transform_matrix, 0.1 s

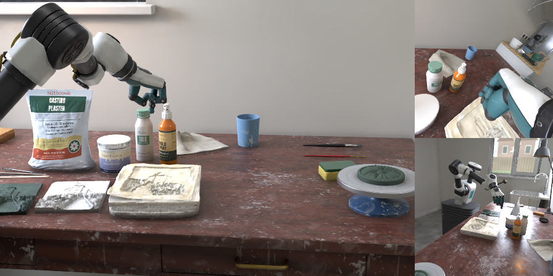R 625 -478 194, 23 -3 -97, 56 -81 16, 0, tips 21 44 80, 17 48 125, 6 43 75, -10 40 66, -23 39 60. Camera -953 -826 601, 95 12 -29, 12 -99 -1
matrix: 0.794 0.563 0.230 0.625 0.583 -0.812 -0.026 -0.478 0.172 0.155 -0.973 0.194; gripper: 0.000; thumb: 0.021 0.044 0.080; index: 0.017 0.048 0.125; middle: 0.006 0.043 0.075; ring: -0.010 0.040 0.066; little: -0.023 0.039 0.060

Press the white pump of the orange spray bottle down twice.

matrix: 0.693 0.657 0.297 0.651 0.700 -0.712 -0.058 -0.483 0.174 0.248 -0.953 0.220; middle: 0.006 0.044 0.075; little: -0.022 0.039 0.061
